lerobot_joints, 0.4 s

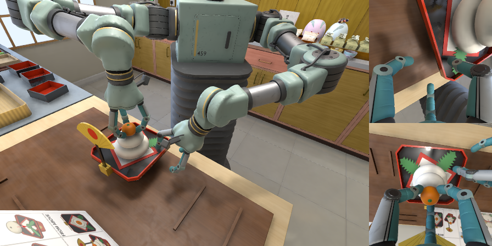R joints 109 59 -108 122 128 -101 65, 408 -291 164, 1 -1 -100, 89 46 0, 33, tips 0 -24 145, 20 11 145, -23 14 146. L joints 87 2 -102 84 -92 64 -56, 433 -170 75, -19 -43 -88, -36 -81 47, 78, tips 0 47 146, 41 -24 146, -40 -23 147. Torso joints 343. Base. Camera 816 -183 515, -77 10 -63, 8 100 5
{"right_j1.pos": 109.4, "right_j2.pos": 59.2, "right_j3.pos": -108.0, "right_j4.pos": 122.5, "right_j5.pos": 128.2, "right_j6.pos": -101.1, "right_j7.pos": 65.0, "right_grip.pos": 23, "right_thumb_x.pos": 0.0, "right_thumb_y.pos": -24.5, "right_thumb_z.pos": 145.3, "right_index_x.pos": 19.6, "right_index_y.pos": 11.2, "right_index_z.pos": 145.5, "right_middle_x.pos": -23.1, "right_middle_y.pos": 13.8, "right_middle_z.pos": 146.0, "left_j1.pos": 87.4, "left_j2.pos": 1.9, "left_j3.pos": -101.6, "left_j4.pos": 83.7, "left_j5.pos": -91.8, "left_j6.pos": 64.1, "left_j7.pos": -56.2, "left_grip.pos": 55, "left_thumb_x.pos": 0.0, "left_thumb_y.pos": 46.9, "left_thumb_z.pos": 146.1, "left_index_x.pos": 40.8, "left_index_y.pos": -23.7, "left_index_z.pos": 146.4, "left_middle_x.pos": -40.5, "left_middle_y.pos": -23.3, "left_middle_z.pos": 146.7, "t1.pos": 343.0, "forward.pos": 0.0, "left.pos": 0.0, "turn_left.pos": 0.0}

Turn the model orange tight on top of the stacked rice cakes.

{"right_j1.pos": 107.3, "right_j2.pos": 59.5, "right_j3.pos": -106.1, "right_j4.pos": 122.6, "right_j5.pos": 127.7, "right_j6.pos": -101.8, "right_j7.pos": 54.9, "right_grip.pos": 13, "right_thumb_x.pos": 0.0, "right_thumb_y.pos": 7.7, "right_thumb_z.pos": 126.2, "right_index_x.pos": -18.5, "right_index_y.pos": -10.6, "right_index_z.pos": 114.4, "right_middle_x.pos": 17.0, "right_middle_y.pos": -10.0, "right_middle_z.pos": 114.0, "left_j1.pos": 87.4, "left_j2.pos": 1.8, "left_j3.pos": -101.6, "left_j4.pos": 83.6, "left_j5.pos": -91.7, "left_j6.pos": 64.2, "left_j7.pos": -56.3, "left_grip.pos": 55, "left_thumb_x.pos": 0.0, "left_thumb_y.pos": 46.6, "left_thumb_z.pos": 146.1, "left_index_x.pos": 41.0, "left_index_y.pos": -23.6, "left_index_z.pos": 146.4, "left_middle_x.pos": -40.8, "left_middle_y.pos": -23.5, "left_middle_z.pos": 146.7, "t1.pos": 343.0, "forward.pos": 0.0, "left.pos": 0.1, "turn_left.pos": 0.0}
